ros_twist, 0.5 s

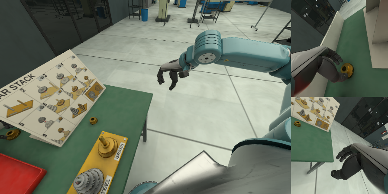R 438 -301 202, 0 0 -100, 98 17 0, 42, tips 15 18 124, 24 75 125, 6 75 125. L 664 438 42, 0 1 -100, -100 8 0, 41, tips 15 -19 124, 24 -75 126, 6 -75 125. Base. Camera 154 -38 523, 60 -32 -73, -48 -88 0

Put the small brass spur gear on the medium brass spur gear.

right_twist: {linear: {x: 0.000, y: 0.000, z: 0.000}, angular: {x: 0.00, y: 0.00, z: 0.00}}
right_gripper: {position: 0.042}
right_thumb: {thumb_x: 0.000, thumb_y: 0.000, thumb_z: 0.000}
right_index: {index_x: 0.000, index_y: 0.000, index_z: 0.000}
right_middle: {middle_x: 0.000, middle_y: 0.000, middle_z: 0.000}
left_twist: {linear: {x: 0.000, y: 0.000, z: -0.022}, angular: {x: 0.00, y: 0.00, z: 0.00}}
left_gripper: {position: 0.033}
left_thumb: {thumb_x: 0.000, thumb_y: -0.010, thumb_z: 0.000}
left_index: {index_x: 0.000, index_y: 0.014, index_z: -0.002}
left_middle: {middle_x: 0.000, middle_y: 0.010, middle_z: 0.000}
cmd_vel: {linear: {x: 0.000, y: 0.000}, angular: {z: 0.000}}
